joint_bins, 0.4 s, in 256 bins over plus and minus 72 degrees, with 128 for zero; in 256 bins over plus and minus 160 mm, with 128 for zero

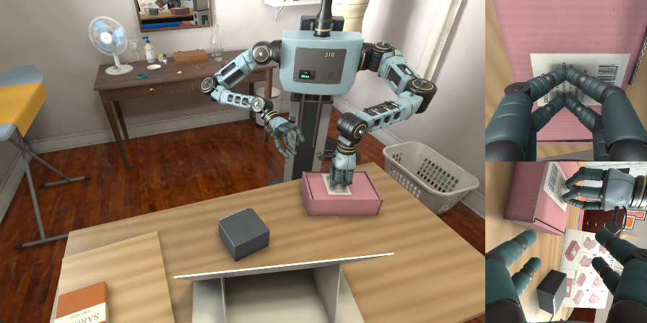R joints 11 58 -42 138 18 -33 33, 441 -67 939, 68 63 -39, 28 27 92, 64, tips 18 -40 131, 19 40 131, -19 40 131, -19 -40 131. L joints 79 24 -87 77 80 -86 63, 535 95 874, 0 0 -100, -98 -18 0, 0, tips 19 6 131, 19 -6 131, -19 -8 130, -19 4 131. Torso joints 678. Base. Camera 1327 -73 1520, -79 -17 -60, -19 98 -2

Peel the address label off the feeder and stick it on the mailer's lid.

136 135 124 126 143 135 119 147 128 128 128 128 128 128 128 128 128 128 128 128 127 129 125 130 128 131 130 0 128 128 128 128 127 128 128 128 128 128 128 128 128 128 128 128
